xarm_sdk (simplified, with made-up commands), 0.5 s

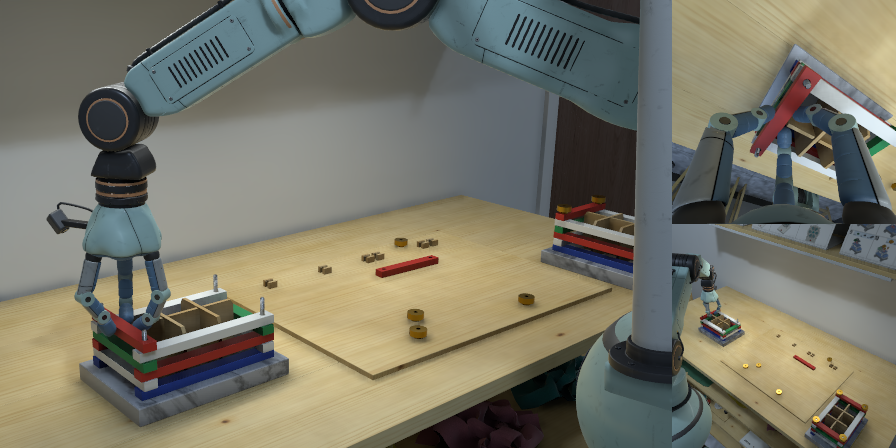R 498 424 100, 0 3 -100, 1 -100 -3, 23, tips 0 -20 147, 17 11 146, -16 10 146. Base. Camera -402 884 514, 71 -64 -28, -66 -75 1
arm.set_servo_cartesian([497.9, 423.5, 99.8, -178.1, -0.2, 0.5])
arm.set_gripper_position(139)
arm.move_thumb(0.0, -20.4, 146.7)
arm.move_index(16.5, 10.7, 145.8)
arm.move_middle(-16.0, 9.8, 145.6)
base.move(0.0, 0.0, 0.0)

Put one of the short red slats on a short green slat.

arm.set_servo_cartesian([497.9, 423.5, 97.4, -178.0, -0.2, 0.5])
arm.set_gripper_position(208)
arm.move_thumb(0.0, -27.5, 146.7)
arm.move_index(22.9, 14.5, 146.3)
arm.move_middle(-22.7, 13.1, 145.9)
